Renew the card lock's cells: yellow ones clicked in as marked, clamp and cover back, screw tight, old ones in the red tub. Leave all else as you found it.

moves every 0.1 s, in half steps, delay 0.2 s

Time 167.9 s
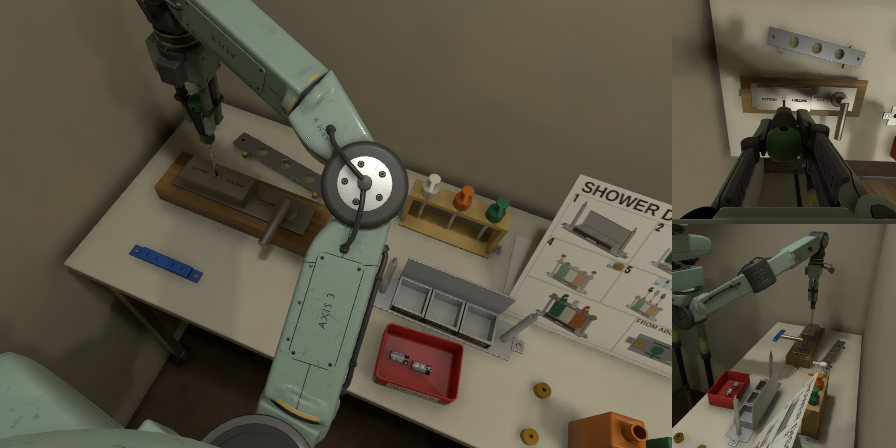C559 R451638383500600500585500447031e512603323

R500504502500612500500
R500504502500612500500e500502500
R500504500500612500500e502504502
R500504500500594500500
R500502502500572500500
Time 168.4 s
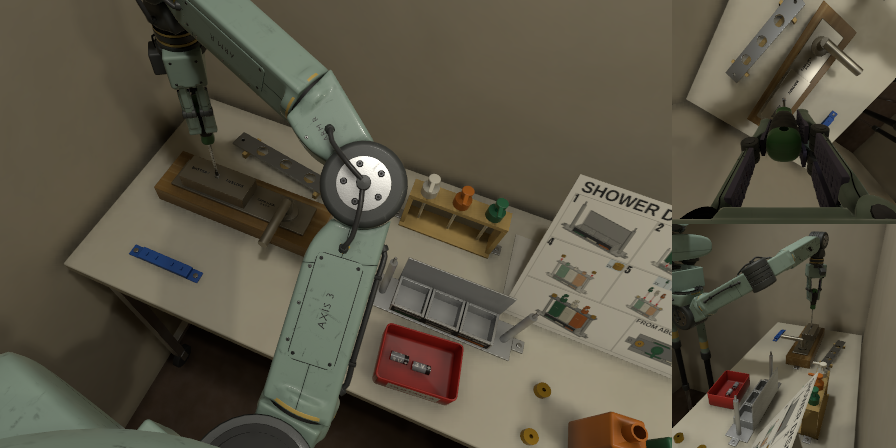C559 R451638383500600500502500400031e512603323

R500496502500544500500
R500490500500514500500
R500488500500476500500
R500492500500446500500
R500496500500418500500
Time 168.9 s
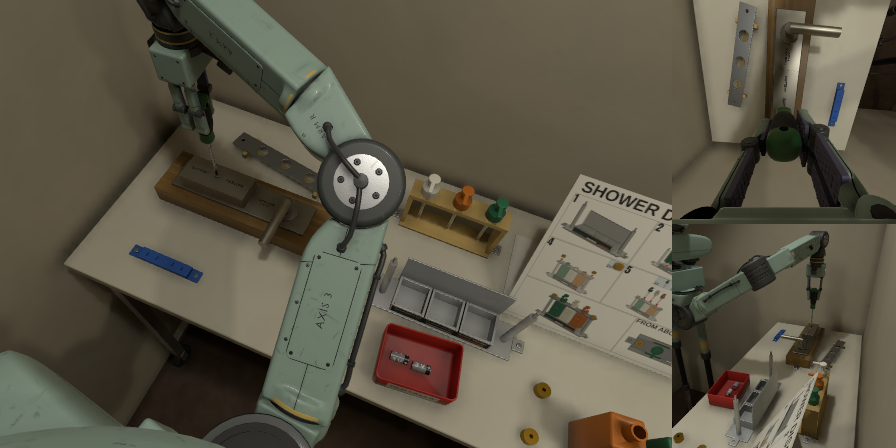C559 R451636383500600500475500403031e512601322

R500498500500400500500
R500500498500390500500
R500500500500388500500
R500500500500388500500
R500500500500392500500
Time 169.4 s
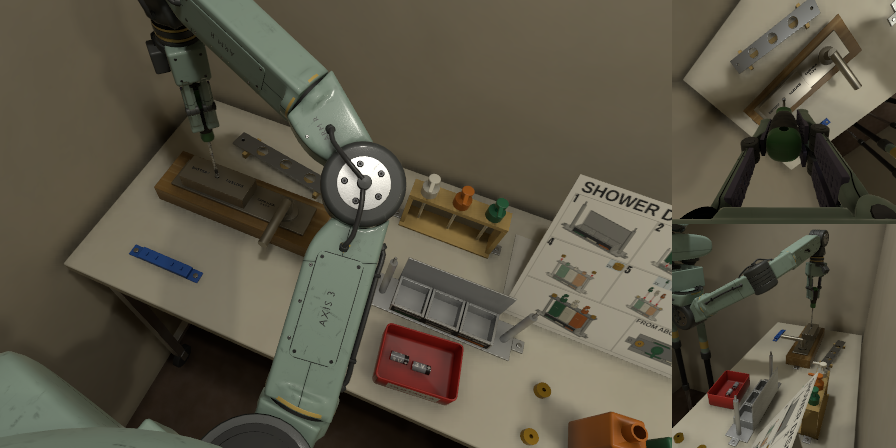C559 R451636383500600500558500418031e512605324

R500500498500390500500
R500500500500388500500
R500500500500386500500
R500500500500390500500
R500500500500392500500
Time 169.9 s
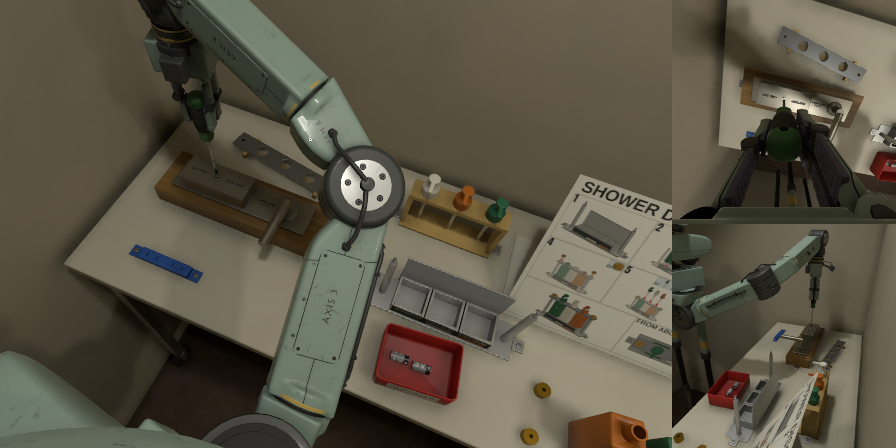C559 R451636383500600500600500504031e512610327

R500500500500390500500
R500500500500388500500
R500500500500390500500e500494498
R500498500500388500500
R502498500500388500500
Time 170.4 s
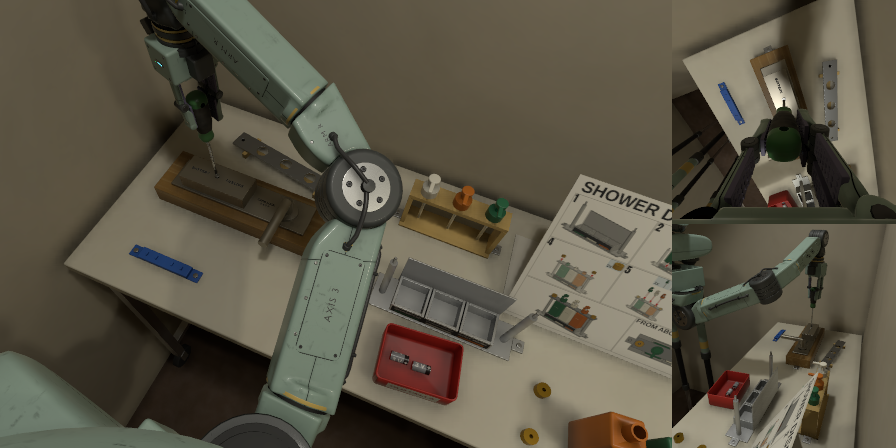C559 R451636383500600500552500585031e512612328

R500500500500390500500e500500500
R500500500500388500500e499492496
R500498500500390500500
R500500500500390500500
R500500502500390500500e500500500
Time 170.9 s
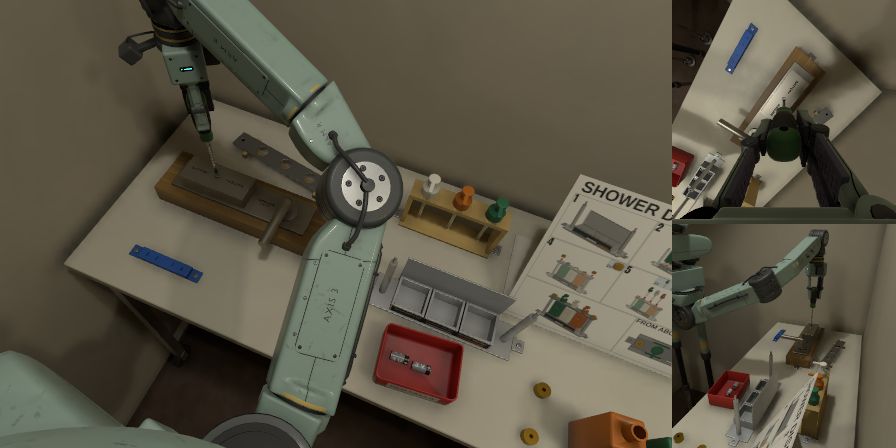C559 R451636383500600500456500590031e512612328

R500500500500392500500e501490496
R500498500500406500500
R500500500500426500500
R500500500500456500500
hold
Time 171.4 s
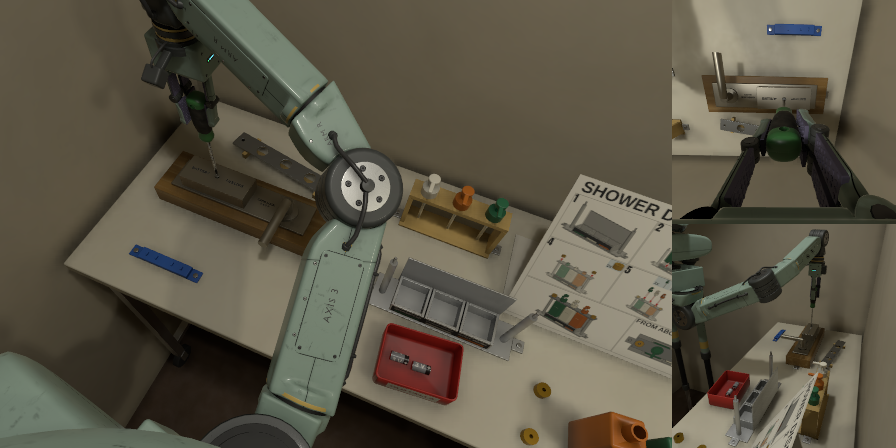C559 R451636384500600500403500525031e511612328

hold
R500500500
hold
R500504500
R500506500
R500510500
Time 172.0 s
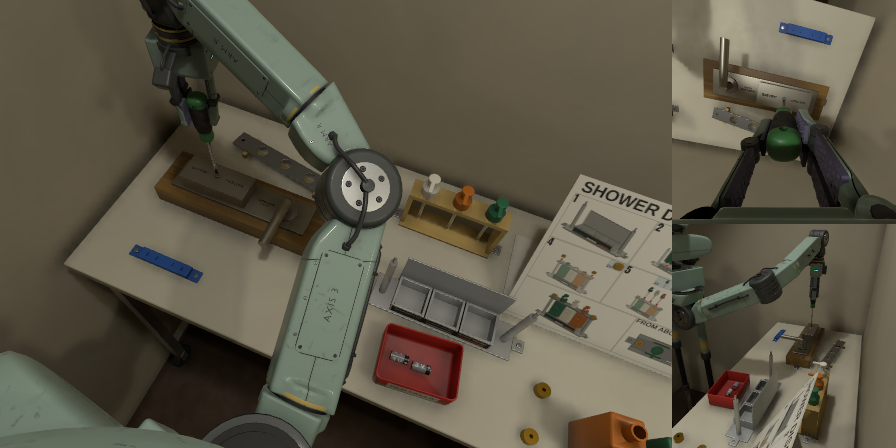C559 R451636383500600500402500519031e512612328

R500510500500504500500
R500508500500526500500
R500504500500554500500
R500504502500582500500
R500504502500600500500
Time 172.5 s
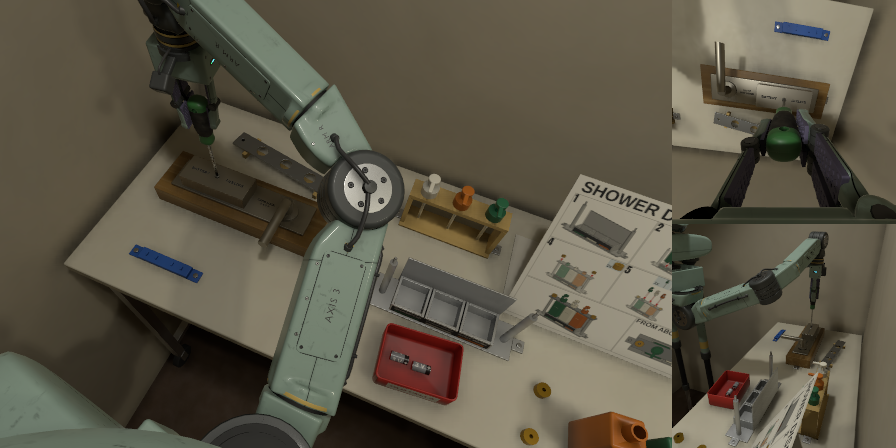C559 R451638383500600500407500536031e512612328

R500504500500610500500
R500504500500612500500
R500504500500612500500
R500504500500612500500
R500504500500614500500
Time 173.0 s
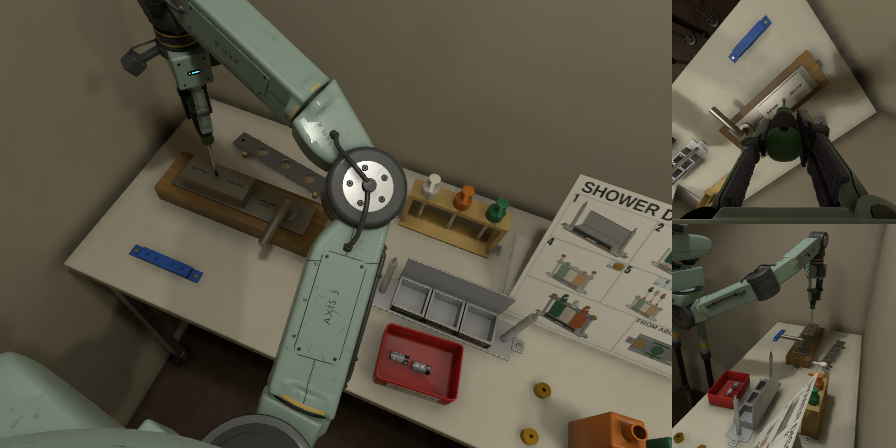C559 R451638383500600500474500597031e513608326

R500504500500612500500
R500504500500610500500
R500504500500614500500
R498504500500612500500e497490494
R498504500500612500500e498500500
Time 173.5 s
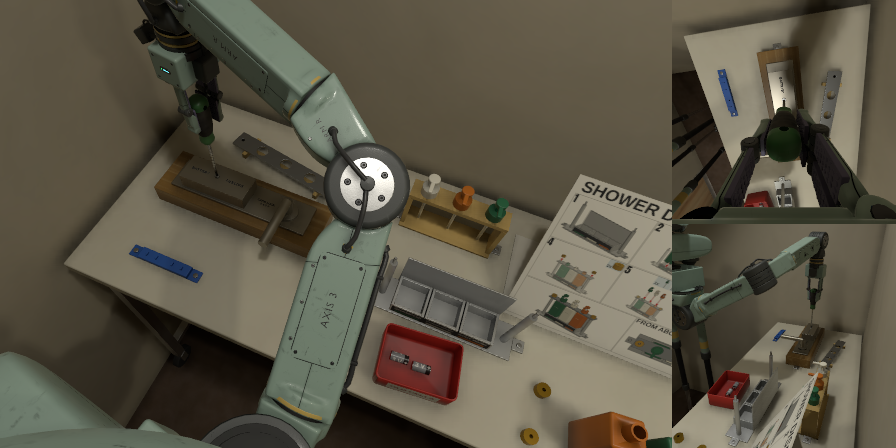C559 R451638383500600500567500574031e513603323

R500504502498610500500
R500504502500612500500e502504502
R500504500500614500500
R500504500500612500500e502504502
R500504500500612500500e502506502
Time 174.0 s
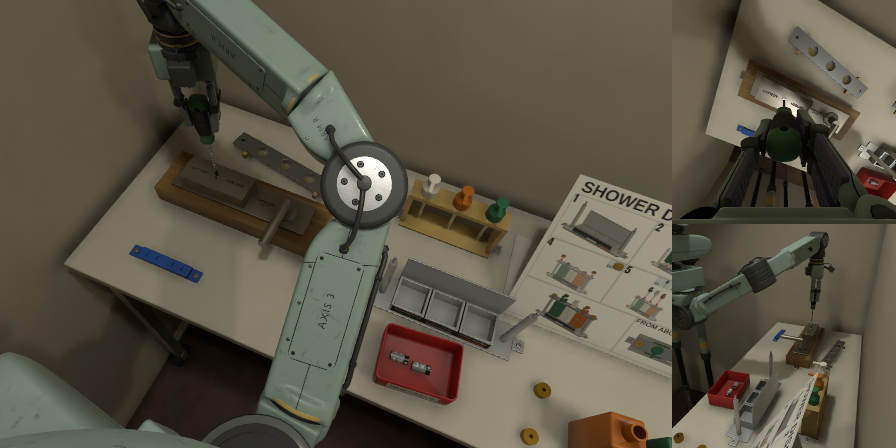C559 R451638383500600500599500485031e512602323

R500504502500614500500
R500504502500612500500e500502502
R500504502500610500500
R500504500500612500500e500498500
R500504500500610500500e501506504
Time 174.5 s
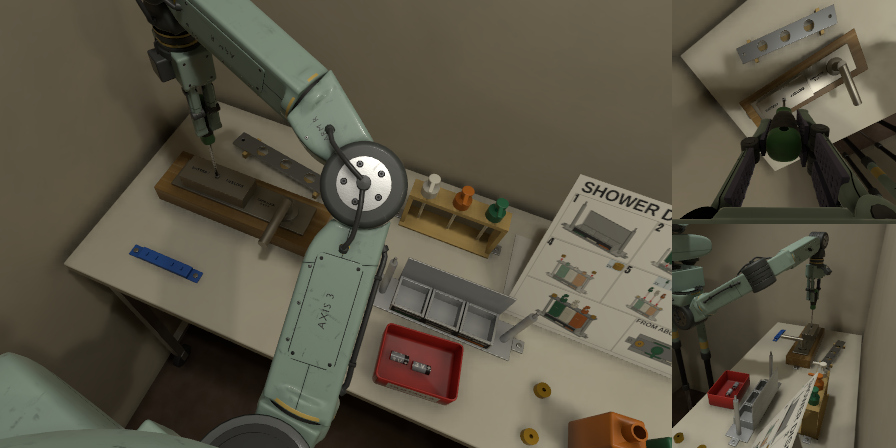C559 R451638383500600500541500409031e512602323

R500504500500596500500
R500502502500576500500
R500496502500542502500
R500490500500512500500
R500488500500476500500
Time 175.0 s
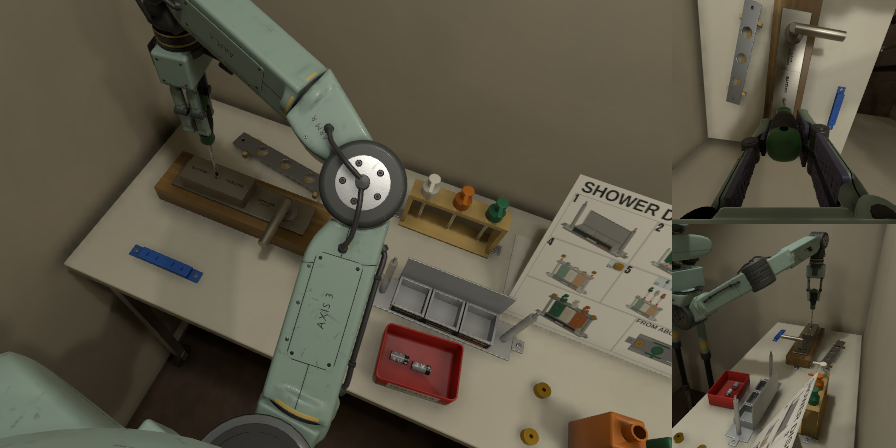C559 R451638383500600500469500405031e512601322

R500492500500446500500
R500498500500418500500
R500500500500402500500
R500500500500392500500
R500500498500388500500
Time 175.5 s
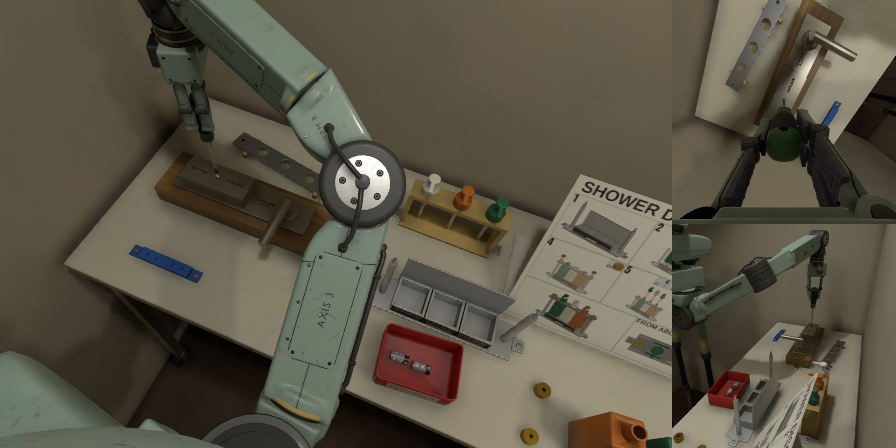C559 R451636384500600500521500402031e512603323

R500498500500388500500
R500500500500390500500
R500500500500390500500
R500500500500388500500
R500498500500388500500
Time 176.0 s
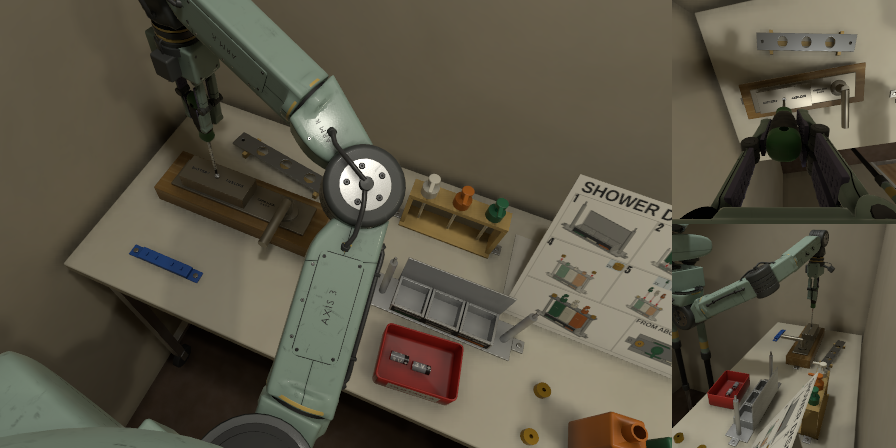C559 R451636383500600500593500464031e512608326

R500500500500390500500
R500500500500390500500
R500500500500392500500
R500500500500390500500e500502500
R500500498500388500500e502494498
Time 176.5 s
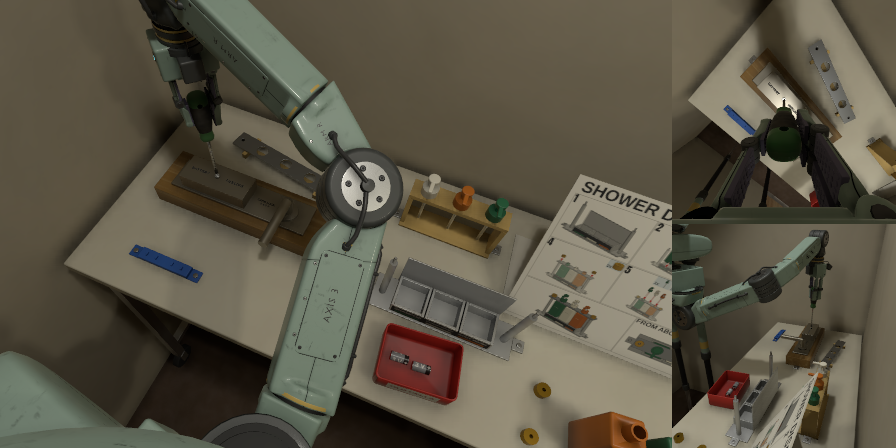C559 R451636384500600500581500559031e512612328

R500498500500388500500
R500500500500388500500
R500502500500390500500e500502500
R500500500500390500500e501492496
R500496500500390500500
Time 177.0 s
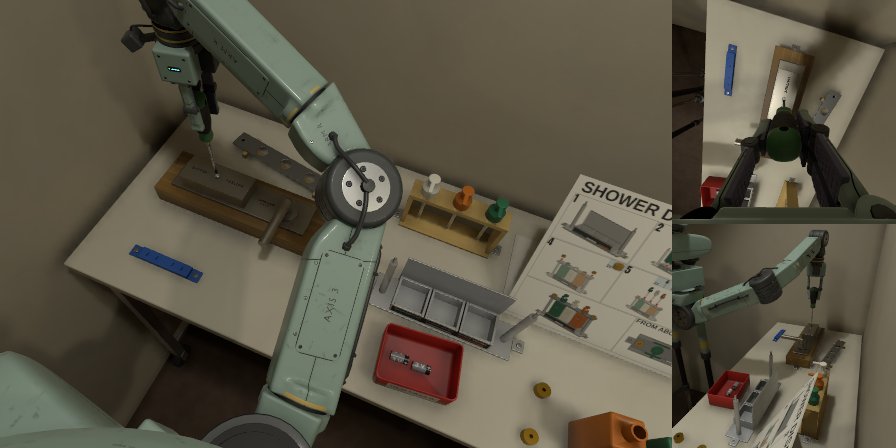C559 R451637383500600500494500600031e512612328

R500500500500390500500
R500502500500388500500e500498498
R500500500500392500500
R500496500500408500500
R500500500500426500500
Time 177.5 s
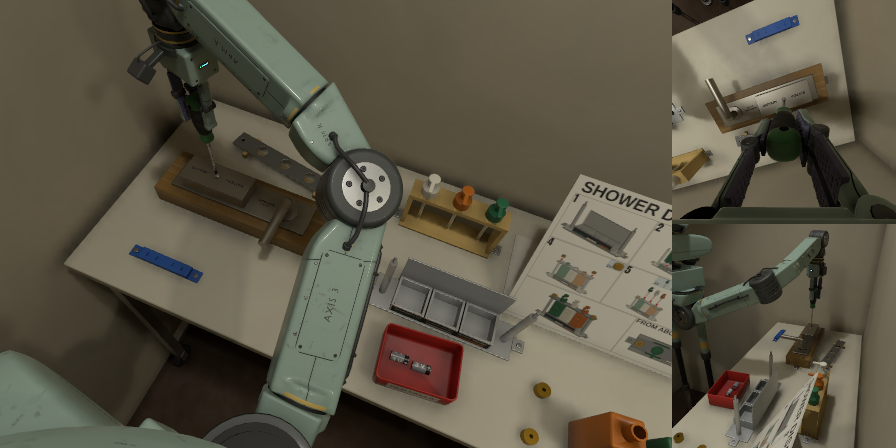C559 R451636383500600500414500551031e512612328

R500500502500458500500
hold
hold
R500500498500500500500
hold
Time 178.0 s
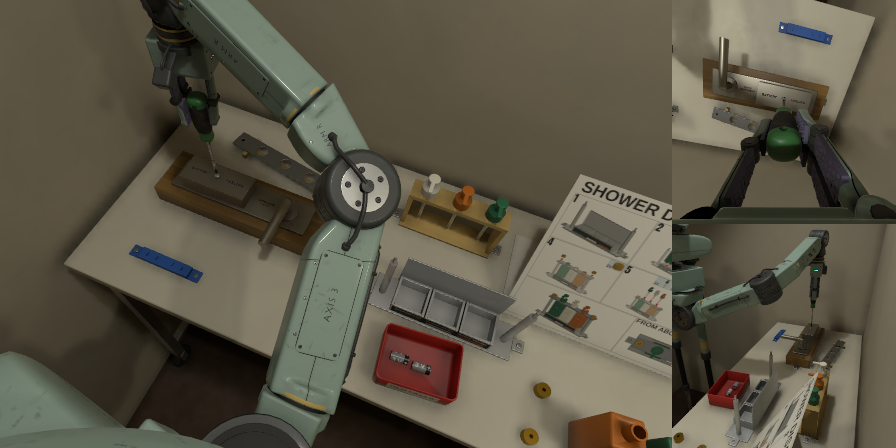C559 R451636384500600500402500519031e511613328

hold
R500502500
R500506500
R500512500
R500514500500504500500
R502510500500526500500
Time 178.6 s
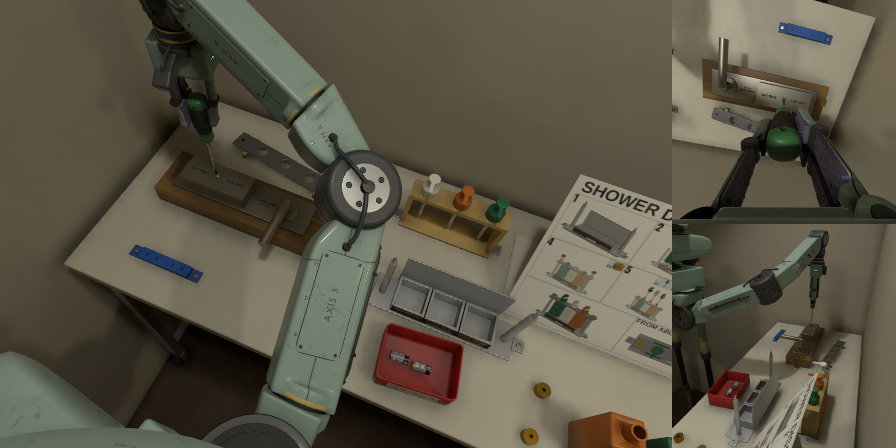C559 R451637383500600500402500519031e512614328

R500506500500554500500
R500506500500584500500
R500506502498604500500
R500506502498612500500
R500506500500614500500
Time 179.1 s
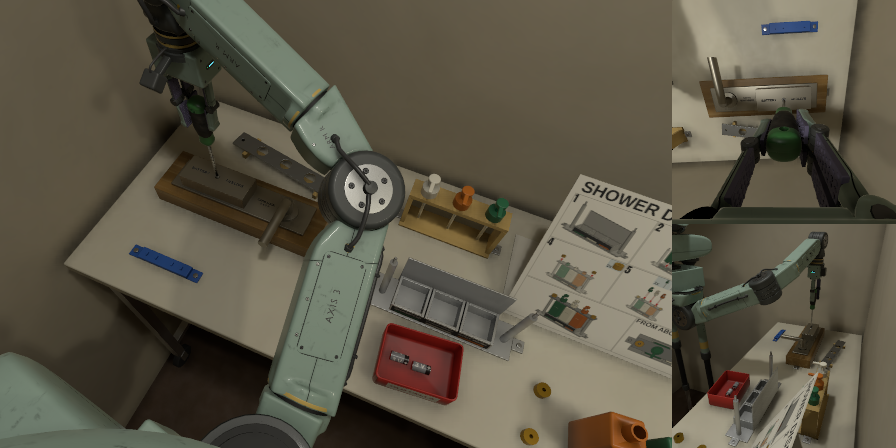C559 R451638383500600500420500559031e513612327

R500506500500616500500
R500506500500614500500
R500506500498614500500
R500506500500614500500e500474488
R500506500500616500500
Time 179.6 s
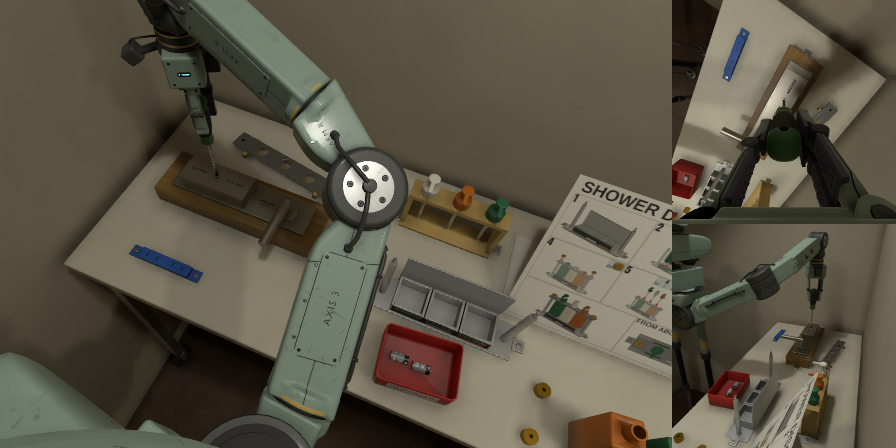C559 R451638383500600500507500600031e513607325

R500506500498616500500
R500506500498616500500e500496498
R500506500498618500500
R500506500498616500500e500498498
R500506500498616500500e500506502
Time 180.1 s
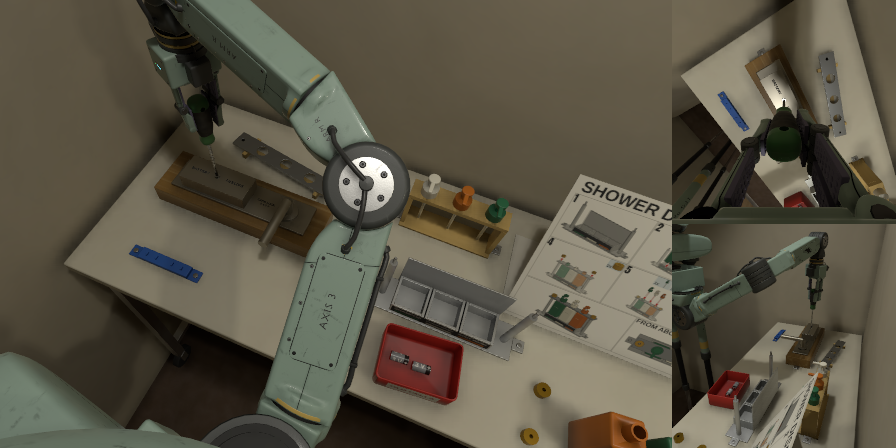C559 R451638383500600500589500546031e513603323

R500506500498616500500
R500506500498614500500e503508504
R500506500498614500500
R500506502498612500500e500500500
R500506502498598500500e501508504
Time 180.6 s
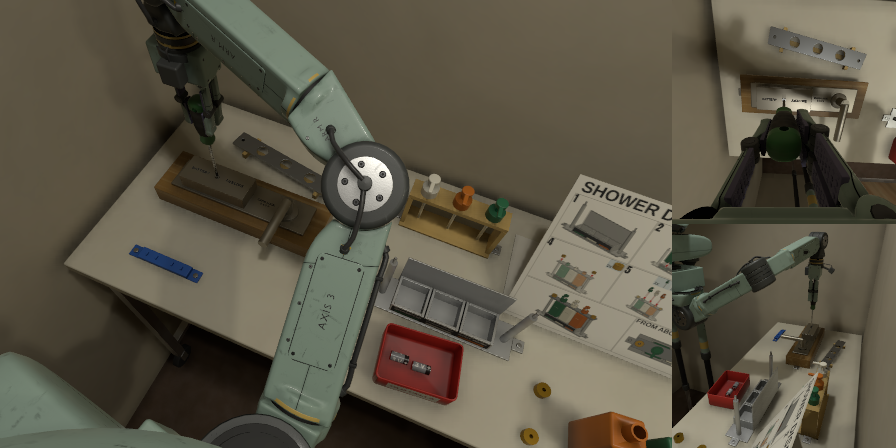C559 R451638383500600501585500448031e513602322

R500506500500580500500
R500506500500558500500
R500506500500544500500
R500506502498542500500
R500506502498548500500e500500500
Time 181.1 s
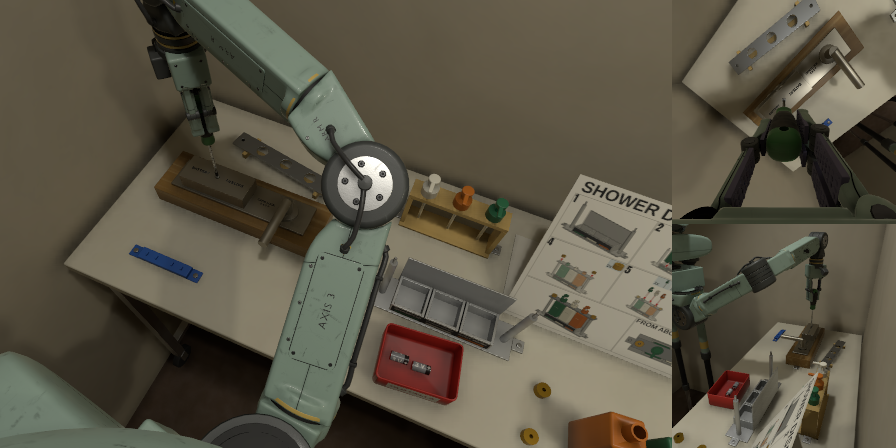C559 R451638383500600500531500405031e512602322

R500506502500554500500
R500506500500554500500
R500506502500554500500
R500506502500552500500
R500506502500546500500
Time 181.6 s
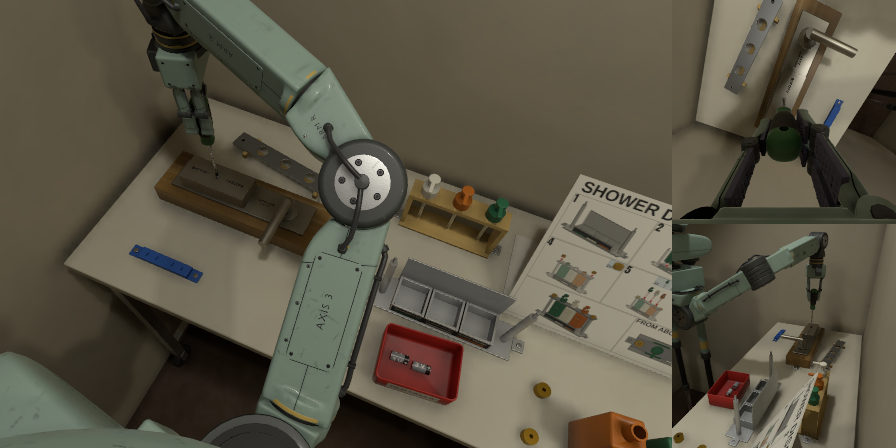C559 R451638383500600500489500401031e512600321

R502506502500538502500
R502506502500524502500
hold
R500506500500506500500
hold
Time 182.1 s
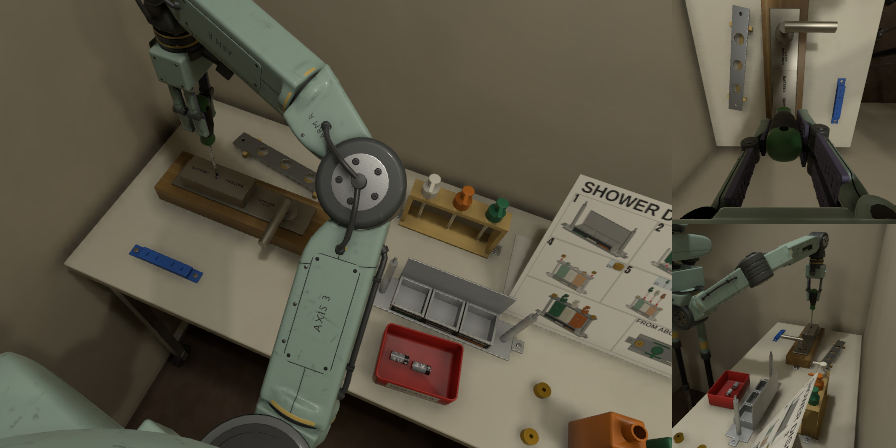C559 R451638383500600500461500408031e512598320

hold
R500506502498510500500
R500506502498516500500
R500506502500520500500
R502506500500520500500
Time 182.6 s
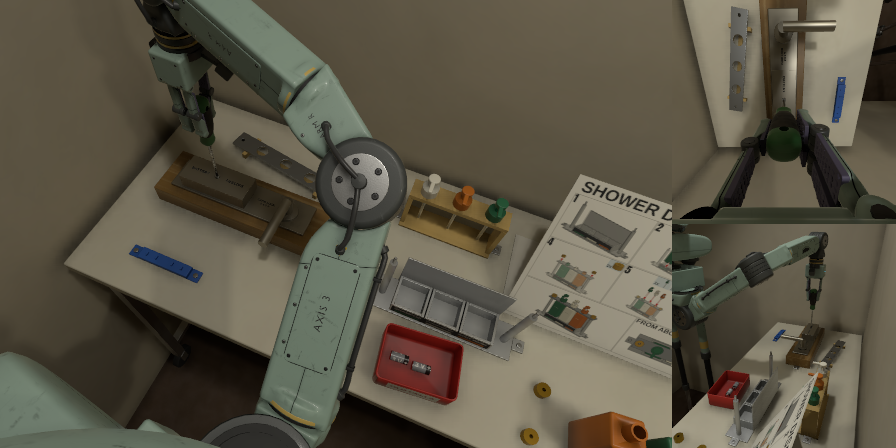C559 R451638383500600500458500409031e511598320

hold
R502506502500508500500
R500506502
hold
R502502502
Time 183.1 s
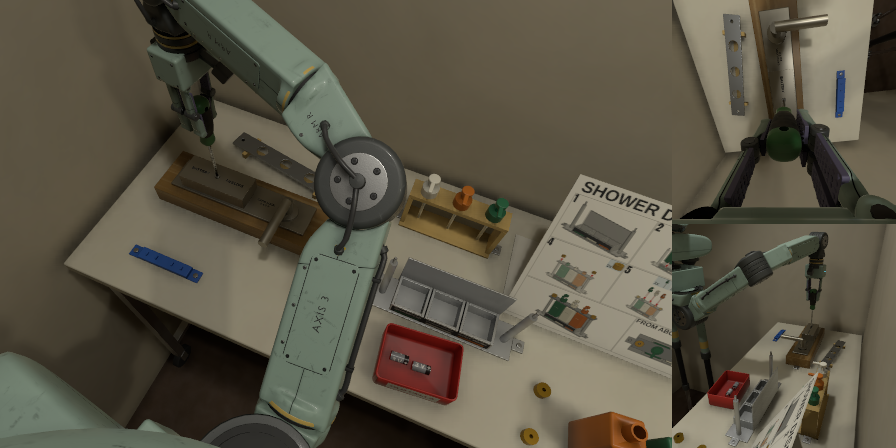C559 R451638383500600500450500413031e511597320

R510478499
R527454492e511496492
R565446475500500500500e545492476
R601450456502494500500e576486453
R619484454500488500500e597494443
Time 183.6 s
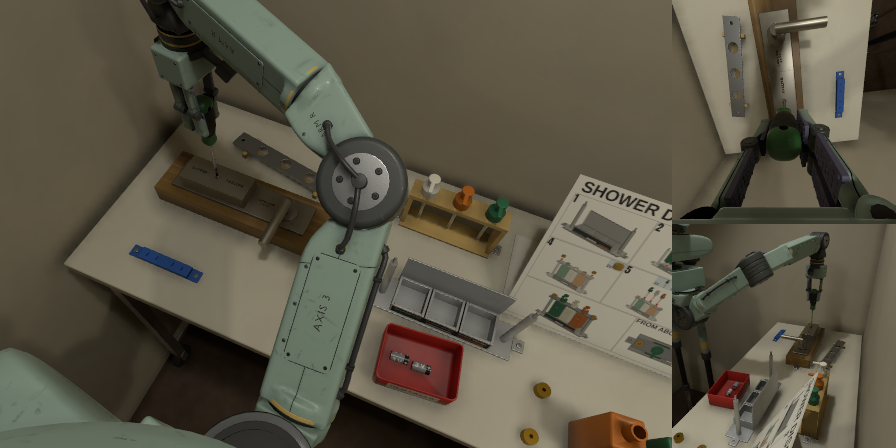C559 R454634383499600500449499414031e516597317

R627496457498486498500e596502437
R625498453498486498500e590506435
R625502451498486498500e588514432
R621520453498484500500
R615542456498484502500
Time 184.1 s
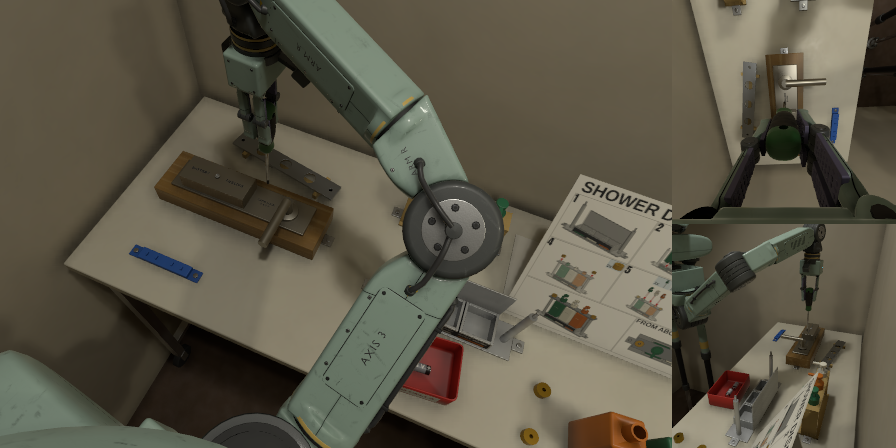C559 R485630370500600501458501409031e540597301

R611554459507486509500
R611558459515486518500
R611556459520486528500e598600392
R608556459522486531500e586618390
R608558459524490531500e569626386
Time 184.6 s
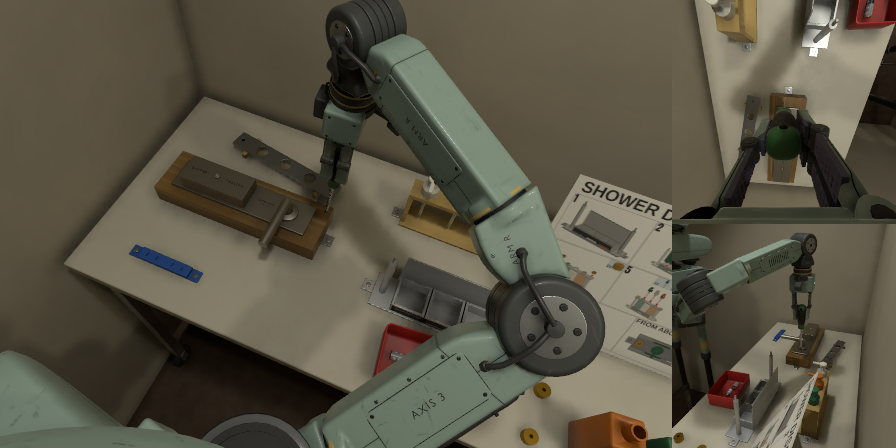C559 R514641359491599508470505405031e564613277

R604558462522494529500
R592562465517496524500
R573564474510498517500
R540554484505498507500
R515540494
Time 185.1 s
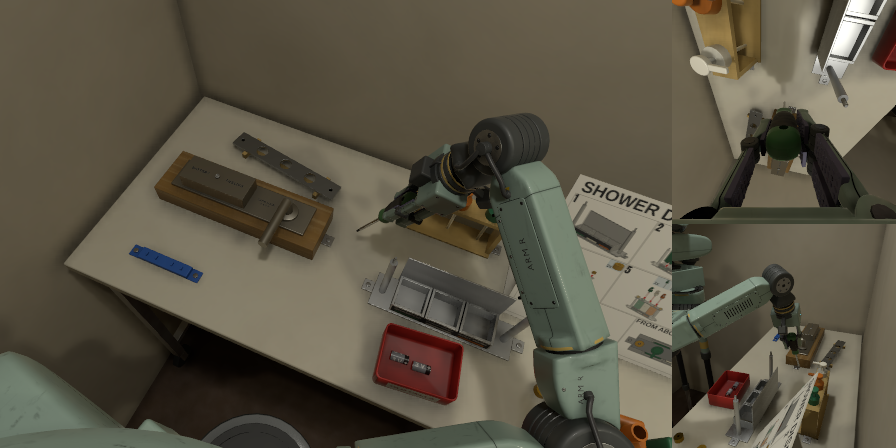C559 R540657349465590525475516405031e575642252

R502522500
R500508500
hold
hold
R510506501500502498506
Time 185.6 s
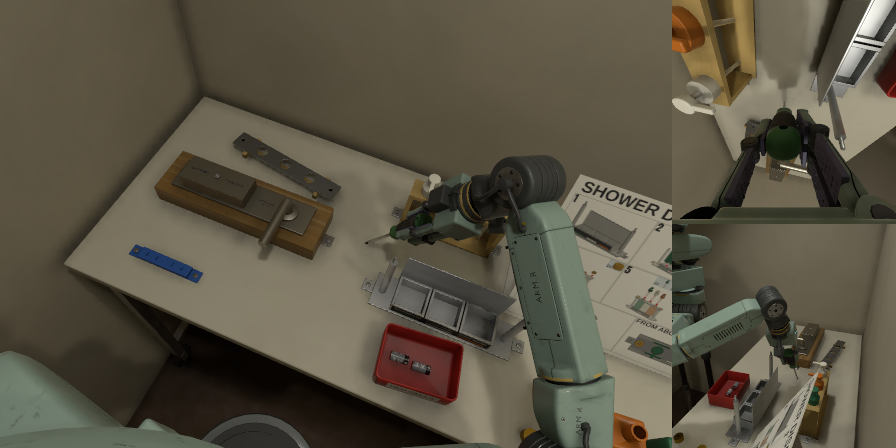C559 R544664348463589526475517405031e576646250

R522514501499502494500
R533520502497502492500
R534522501497502490500
R534526501496502488500
R536528501498502488500
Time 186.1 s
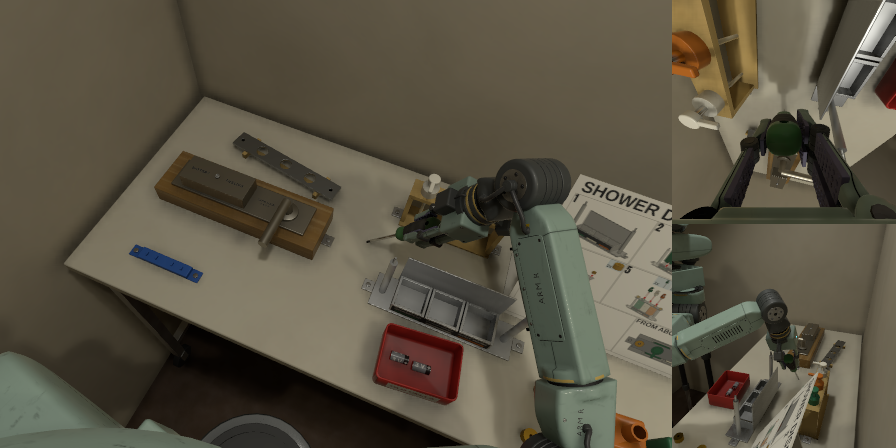C559 R549667348467591525475517405031e576646250

R536530501498502488500
R538536499496502488500
R536538499496502486500
R533540502496502486500e502510498
R529542502498502486500
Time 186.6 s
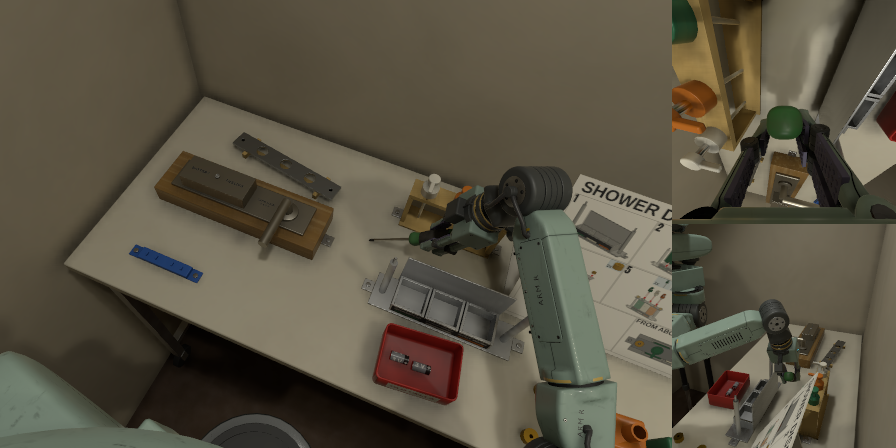C559 R559676348477595523475517405031e576646249

R524544501498502488500
R520544499496504488500
R516540500496502488500
R512538502496502488500
R510538501497502490500
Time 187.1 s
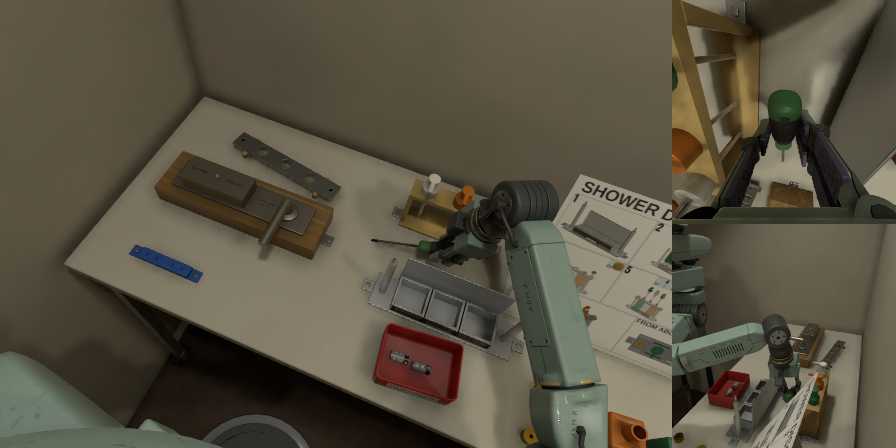C559 R565687349487597521475517405031e576649248

R506534499499502490500
R504528499499500492500
R502516500
hold
R500500500500500498500
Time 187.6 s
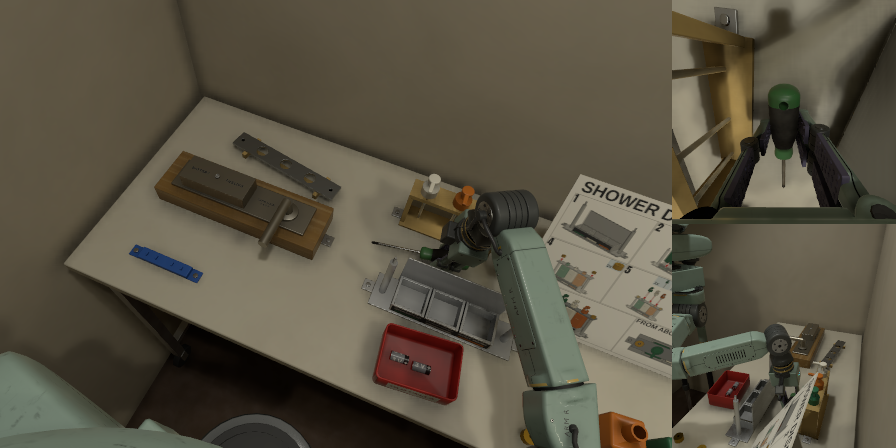C559 R566695349493598520475517405031e575651248

hold
R500500500500500498515
hold
hold
hold
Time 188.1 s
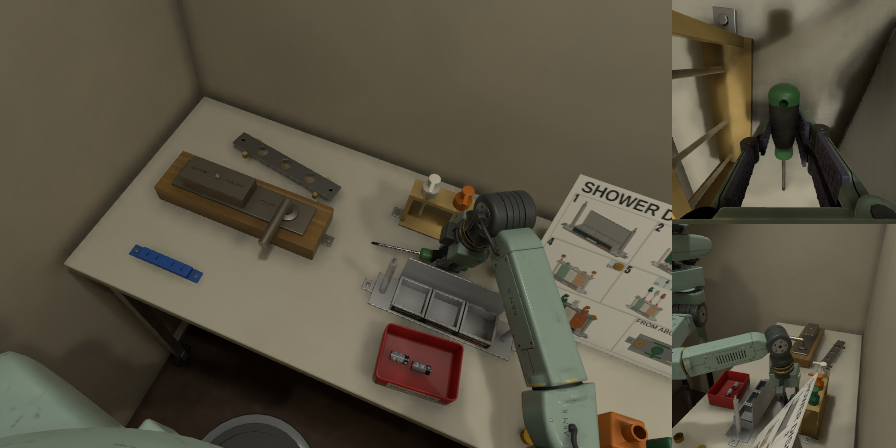C559 R566695349494598519475517405038e576650248

R500496500
R501476496
R503452492
R502430486
R502420484
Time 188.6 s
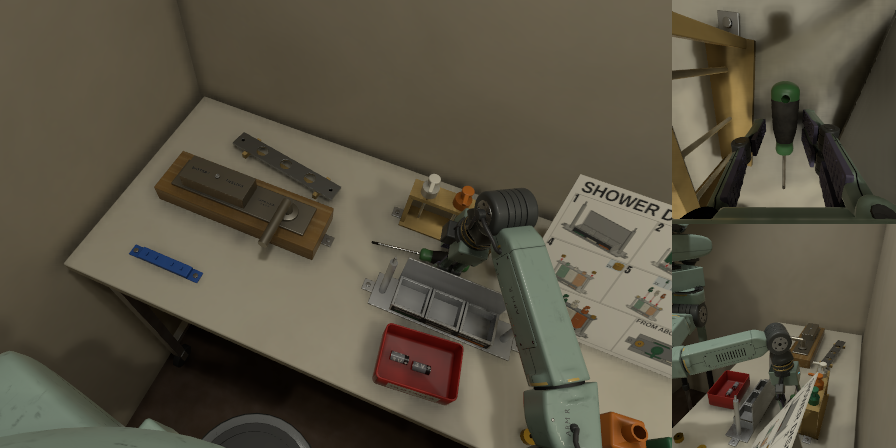C559 R567690348495598520475518405046e576648247

R498410484
R492402485e497454504
R488400485
R488404487
R490428489
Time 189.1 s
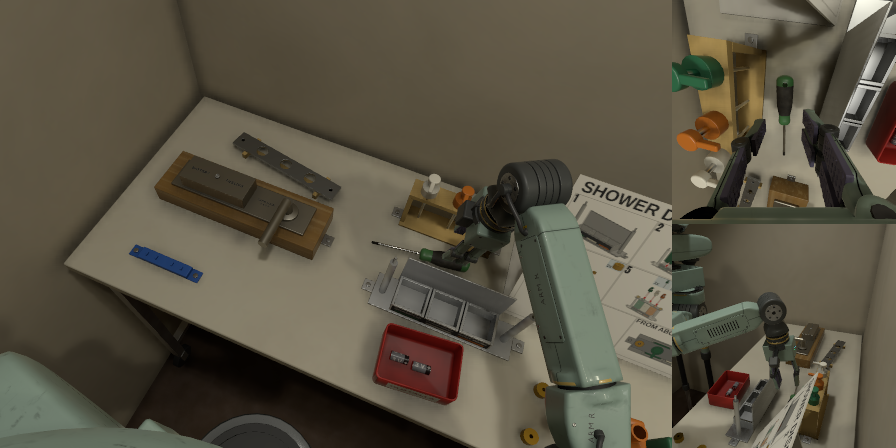C559 R566666344495598520475518405046e575636247

R493454495e494464499
R497480496e496476497
Re498488498
hold
hold
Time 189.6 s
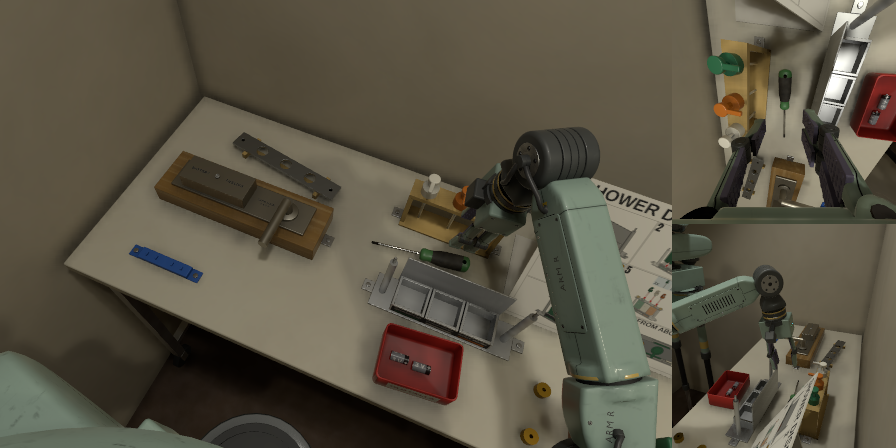C559 R564655342495598519475518405046e574628246

hold
R500500500
hold
hold
hold
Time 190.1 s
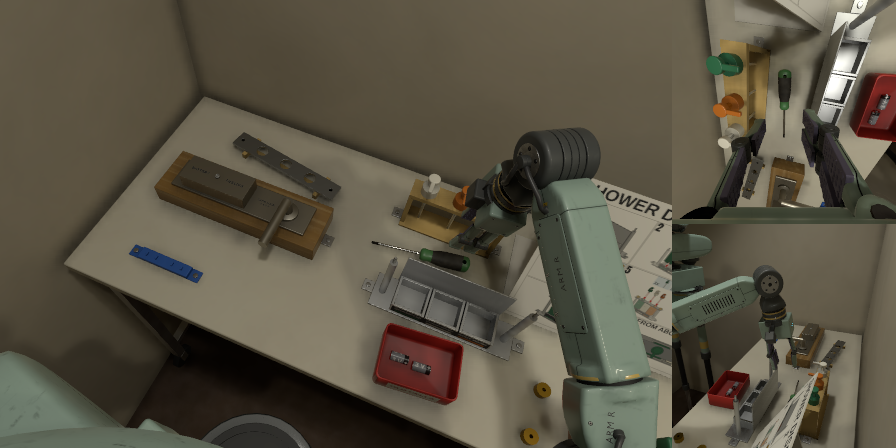C559 R564655342495598519475518405046e574628246

hold
hold
hold
hold
hold
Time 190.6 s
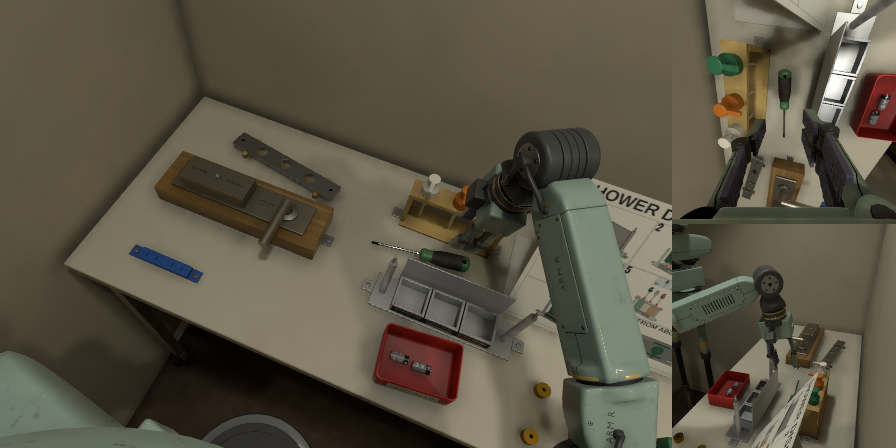C559 R564655342495598519475518405046e574628246

done
